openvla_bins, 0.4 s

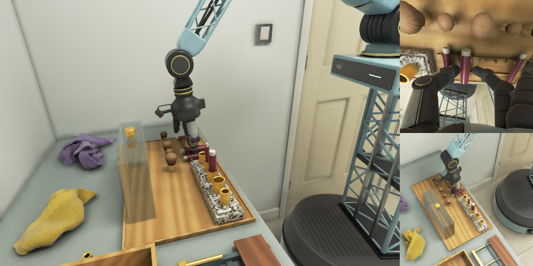R -29 36 831, 13 90 43, -29 -38 88, 25, tips 0 -25 176, 30 122 160, 0 23 178, -30 124 157. Base. Camera 417, -4 -92 -40

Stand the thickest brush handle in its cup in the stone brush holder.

128 135 131 128 128 128 42 128 128 128 128 128 128 128 128 128 128 128 128 128 128 128
